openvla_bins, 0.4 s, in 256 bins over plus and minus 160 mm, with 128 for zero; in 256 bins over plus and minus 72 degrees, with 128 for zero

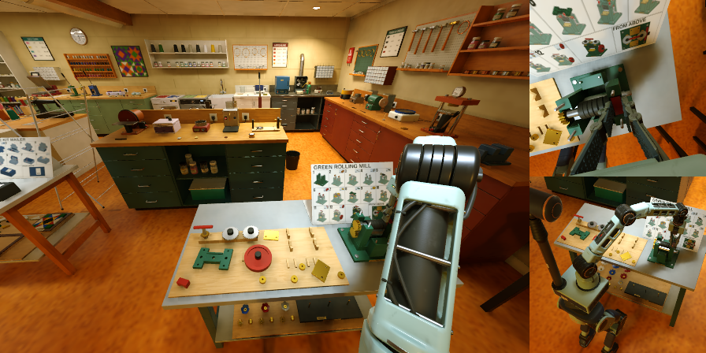R 503 161 707, 1 84 54, 100 -4 5, 20. Base. Camera 679, 0 -84 -54

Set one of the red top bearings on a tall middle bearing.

128 128 128 128 128 128 64 128 128 128
